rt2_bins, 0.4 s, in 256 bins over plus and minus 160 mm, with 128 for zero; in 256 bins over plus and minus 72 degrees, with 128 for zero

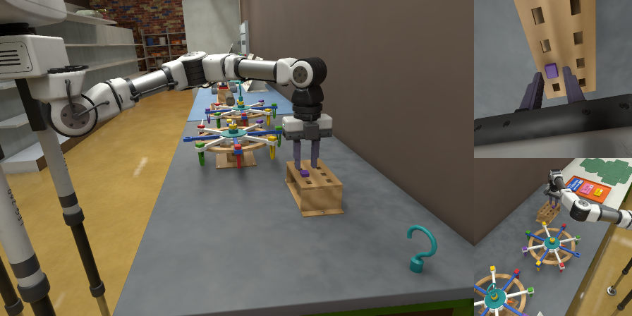R 799 -139 104, 0 1 -100, 99 -14 0, 31. Base. Camera 497 -791 402, 18 92 -36, 98 -21 -6

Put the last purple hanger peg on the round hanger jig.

0 126 128 116 128 128 127 183 128 128 128
